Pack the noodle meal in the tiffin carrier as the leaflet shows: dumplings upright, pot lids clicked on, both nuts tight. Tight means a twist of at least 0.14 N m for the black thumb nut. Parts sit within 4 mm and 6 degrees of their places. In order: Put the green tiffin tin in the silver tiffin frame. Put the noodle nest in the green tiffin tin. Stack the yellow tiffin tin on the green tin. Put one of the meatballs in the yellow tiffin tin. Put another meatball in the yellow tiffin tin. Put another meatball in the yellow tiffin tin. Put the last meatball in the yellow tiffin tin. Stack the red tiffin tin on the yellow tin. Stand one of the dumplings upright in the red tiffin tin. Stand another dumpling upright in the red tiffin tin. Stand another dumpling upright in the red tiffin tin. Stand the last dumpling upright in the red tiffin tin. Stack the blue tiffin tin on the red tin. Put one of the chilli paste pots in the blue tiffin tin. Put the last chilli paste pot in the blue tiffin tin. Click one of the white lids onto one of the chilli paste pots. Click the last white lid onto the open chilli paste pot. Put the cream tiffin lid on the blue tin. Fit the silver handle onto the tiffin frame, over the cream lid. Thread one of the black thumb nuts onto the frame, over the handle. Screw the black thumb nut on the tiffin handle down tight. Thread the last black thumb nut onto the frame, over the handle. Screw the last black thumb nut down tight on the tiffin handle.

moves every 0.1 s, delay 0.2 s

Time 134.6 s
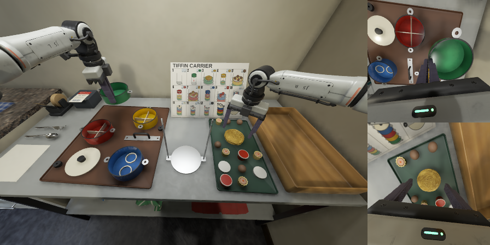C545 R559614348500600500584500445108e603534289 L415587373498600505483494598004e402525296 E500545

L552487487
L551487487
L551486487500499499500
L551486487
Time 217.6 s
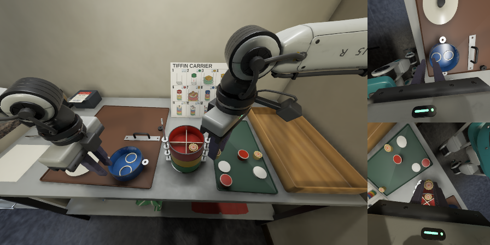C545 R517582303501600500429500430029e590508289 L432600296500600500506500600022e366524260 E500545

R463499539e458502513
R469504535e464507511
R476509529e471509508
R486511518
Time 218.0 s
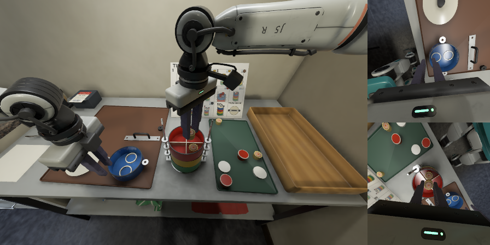C545 R499579318501600499429500430029e571508297 L432600296500600500506500600022e366524260 E500545

R495510508
R500507503
hold
hold
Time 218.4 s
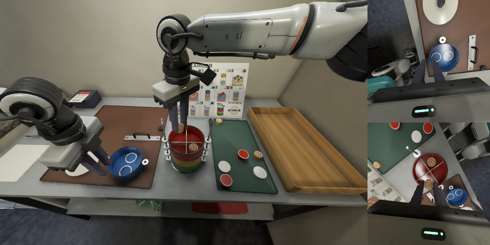C545 R492582326500600500429500430029e562511299 L432600296500600500506500600022e366524260 E500545

hold
R500507501
R500516502
R500524502
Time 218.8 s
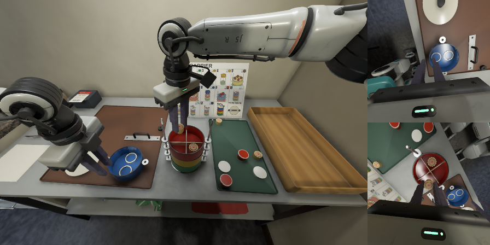C545 R492583327500600500429500430029e562511299 L432600296500600500506500600022e366524260 E500545

R500528501
R499520500
R500510500
hold
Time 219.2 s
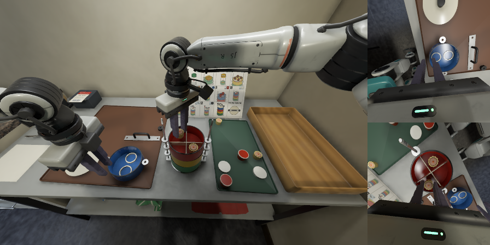C545 R492593327500600500429500430029e562516301 L432600296500600500506500600022e366524260 E500545

hold
R500500500
hold
R500500500500500500504
hold
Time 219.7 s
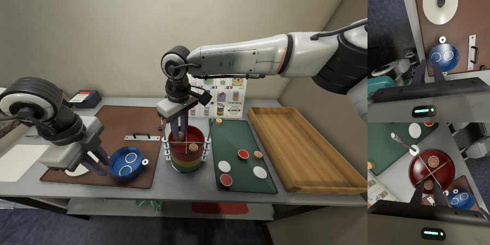C545 R492596327500600500429500430029e562517301 L432600296500600500506500600022e366524260 E500545

R500497500
R500482500
R500469500
R500477500
hold
R500500500
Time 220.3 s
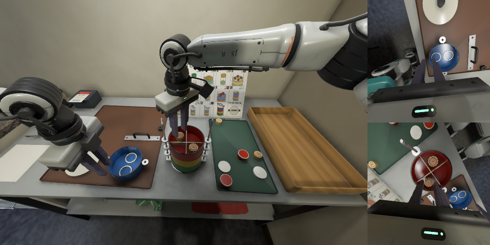C545 R492588327500600500429500430033e562514300 L432600296500600500506500600022e366524260 E500545

hold
R502500501500500500514
R511497505
R523494510
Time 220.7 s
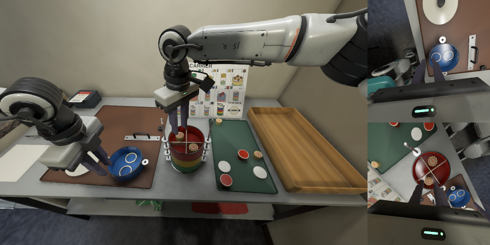C545 R492586327500600500429500430033e562513300 L432600296500600500506500600022e366524260 E500545

R534491515
R543490518
R548494516
R550500511e536500489
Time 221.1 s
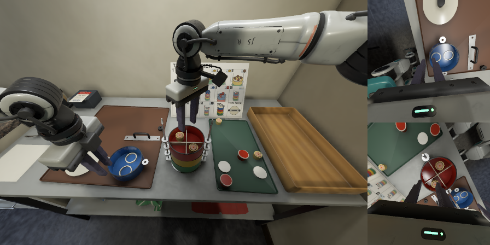C545 R501584331500600500429500430047e569513299 L432600296500600500506500600022e366524260 E500545

R550508504
R548514497
R546521492
R544524489
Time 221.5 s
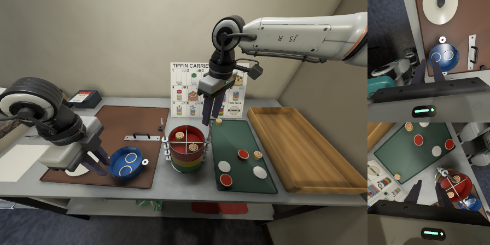C545 R523584336500600500429500430047e586514294 L432600296501600500506500600022e366524260 E500545

R543526487
R543526487
R543525487
R543526487e527510475
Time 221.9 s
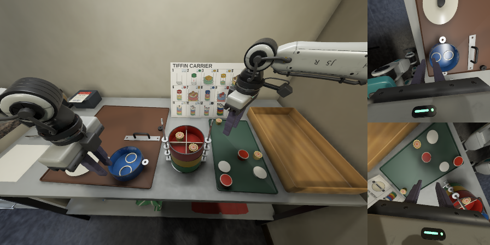C545 R544594331500600500429500430047e603520285 L432600296501600500506500600022e366524260 E500545

R543526487e526511473
R541524488e524514473
R535521489e518511477
R527515492
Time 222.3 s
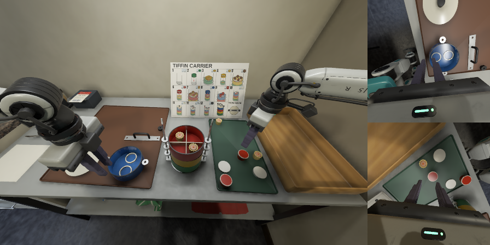C545 R563606326500600500429500430047e616526274 L432600296501600500506500600022e366524260 E500545

R517510495
R510507497
R506503498
hold
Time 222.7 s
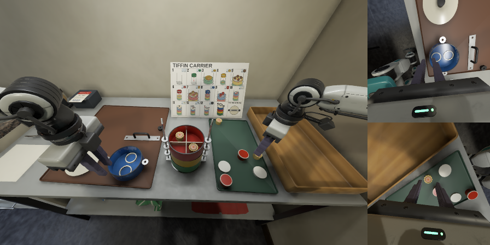C545 R575613322500600500429500430047e623530265 L432600296500600500506500600022e366524260 E500545

R501500500
hold
hold
R499508500
R499516500
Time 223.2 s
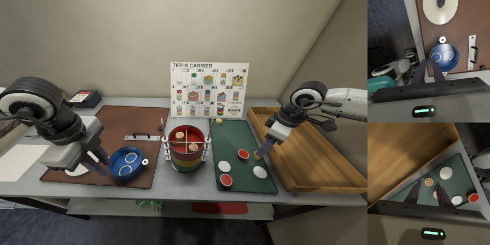C545 R577614321500600500429500430047e623530264 L432600296500600500506500600022e366524260 E500545

R500519500
R500516500
R500509500
hold
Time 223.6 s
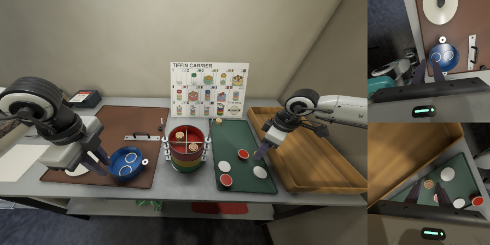C545 R577620321500600500429500430047e623532265 L432600296500600500506500600022e366524260 E500545

hold
hold
R500500500500500500484
hold
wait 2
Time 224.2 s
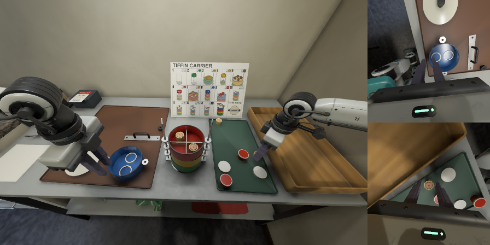C545 R577622321500600500429500430047e623533266 L432600296500600500506500600022e366524260 E500545

hold
hold
hold
hold
R500500500500500500497
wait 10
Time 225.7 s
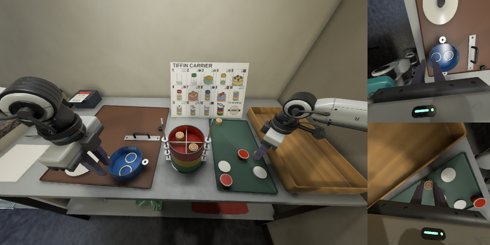C545 R577622321500600500429500430028e623533266 L432600296500600500506500600022e366524260 E500545

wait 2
R499497500
R499493500
R499485500500498500500
R498479500500494500500
R494476501500487500500
R487475504500481500500
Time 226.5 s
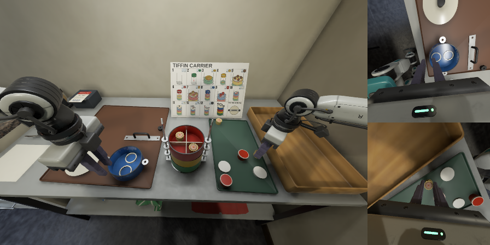C545 R576618321500600500430500429028e623532265 L432600296500600500506500600022e366524260 E500545

R474474508500479500500
R462473512500479500500
R457475513499479500500e474482530
R457477513499478500500e472483529
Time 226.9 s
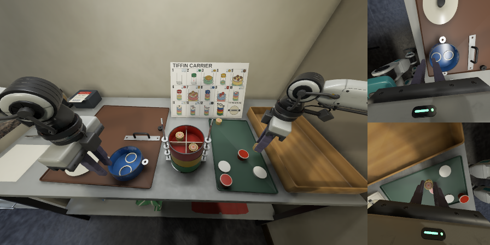C545 R570607323500600501450501413028e620528268 L432599296500600500506500600022e366524260 E500545

R458477513500478500500
R458478513500478500500
R458478513500477500500
R458478512500477501500
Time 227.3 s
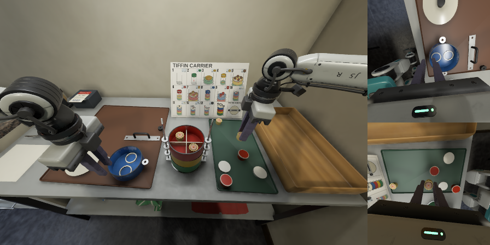C545 R551596329500600500482500402028e608521281 L432600296500600500506500600022e366524260 E500545

R457477511501478501500
R455477510501478500500
R457481505500478500500
R460485498500477500500e469491510
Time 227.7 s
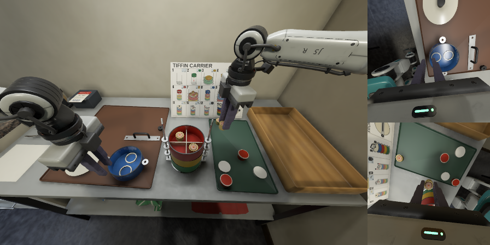C545 R532586335500600500517500402028e593517291 L432600296500600500506500600022e366524260 E500545

R465491488501477501500
R469496481501478501500
R475502481500482500500
R482507484500487500500
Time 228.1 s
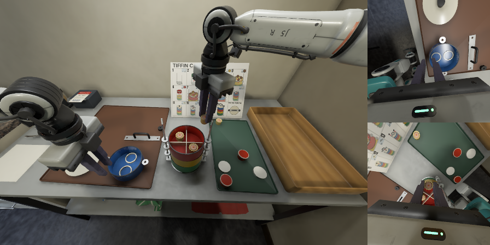C545 R514579334500600500551500414028e579514297 L432600296500600500506500600022e367524260 E500545

R489509490500493501500
R495509495
R499506498
R500503500
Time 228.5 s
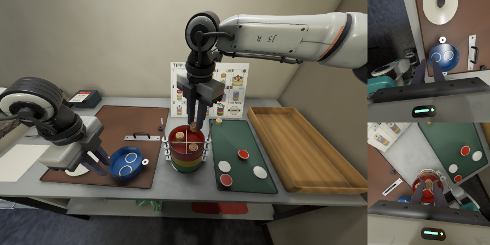C545 R505581327500600501568500426028e575515298 L432600296500600500506500600022e366524260 E500545

hold
hold
R500500500
hold
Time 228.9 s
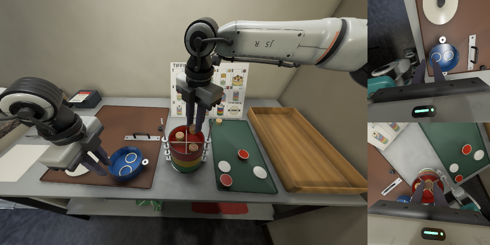C545 R505583326500600500568500426028e575516298 L432600296500600500506500600022e366524260 E500545

hold
R500507500
R501516501499499499500
R501524501
R500528500500500500500
R500521500
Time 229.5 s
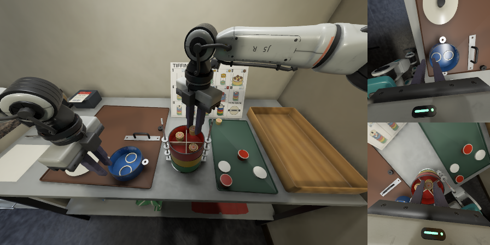C545 R505587327500600500568500427028e575517299 L432600296500600500506500600022e366524260 E500545

R500509500
R500503500
hold
hold
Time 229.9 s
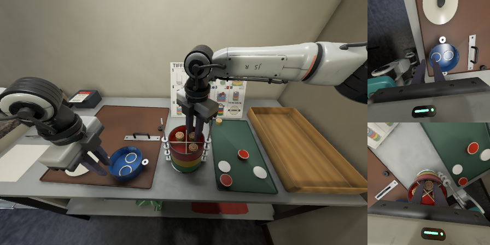C545 R505595327500600500568500427028e575522300 L432600296500600500506500600022e366524260 E500545

hold
R500500500500500500504
hold
hold
hold
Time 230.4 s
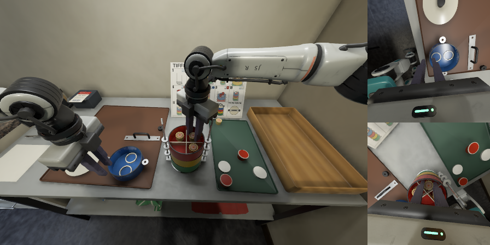C545 R505596327500600500568500427028e575522300 L432600296500600500506500600022e366524260 E500545

R500490500
R500473500
R500471500e498483496
R500486499
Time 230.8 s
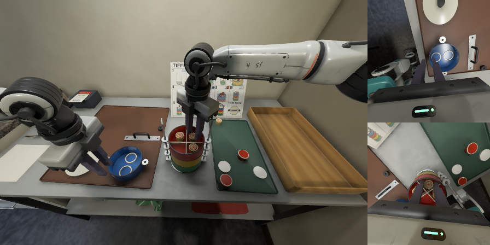C545 R505592326500600500568500427032e575521300 L432600296500600500506500600022e366524260 E500545

hold
hold
R500500500
R504497505500500500514
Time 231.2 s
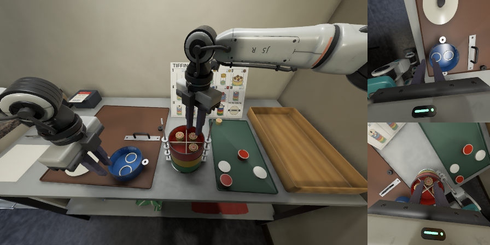C545 R505586326500600500568500427032e575517299 L432600296500600500506500600022e366524260 E500545

R512493513
R522492522
R531493531500499500500
R534499537
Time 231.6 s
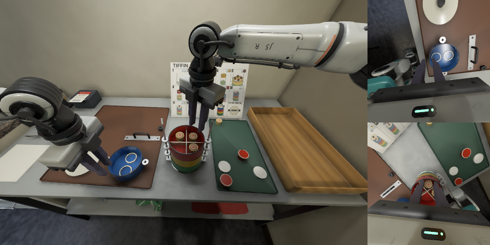C545 R509584330500600500568500427032e576517298 L432600296500600500506500600022e366524260 E500545

R534507539
R532516538
R529523537501499499500
R527527536
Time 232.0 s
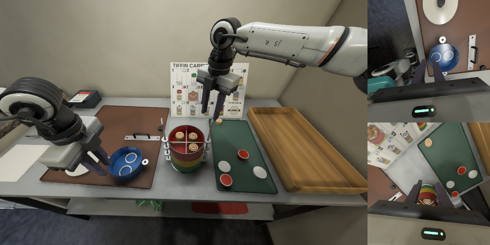C545 R524585347500600499569499427046e580519298 L432600296500600500506500600022e366524260 E500545

R526528536
R526529535501499500500
R525532534
R520531529
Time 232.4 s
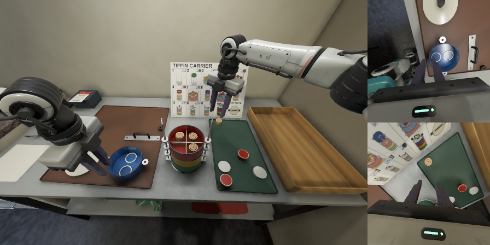C545 R536597363500600499570499428046e578527300 L432600296500600500506500600022e366524260 E500545

R513528520
R507522512
R503515506
R501509503
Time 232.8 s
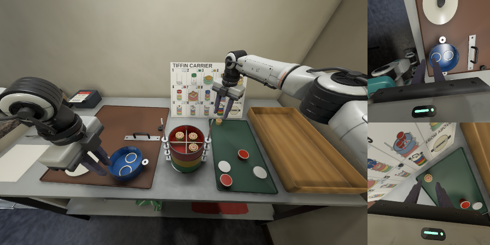C545 R544610373500600499570499429046e570536303 L432600296500600500506500600022e366524260 E500545

R500505502
hold
R499500500500499500500
hold
